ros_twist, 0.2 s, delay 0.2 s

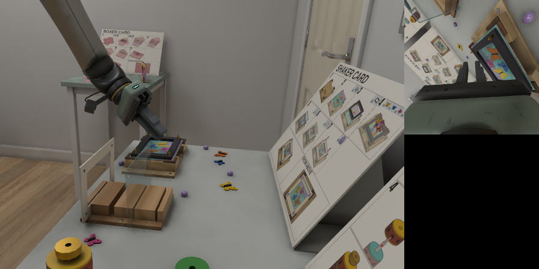R 525 -330 87, -23 -75 -62, 53 44 -73, 16. Base. Camera -217 -504 342, 94 9 -32, 11 -99 5

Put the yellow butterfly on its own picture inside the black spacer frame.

twist: {linear: {x: -0.065, y: -0.144, z: -0.009}, angular: {x: 0.41, y: -0.52, z: -0.16}}
gripper: {position: 0.016}
cmd_vel: {linear: {x: 0.000, y: 0.000}, angular: {z: 0.00}}
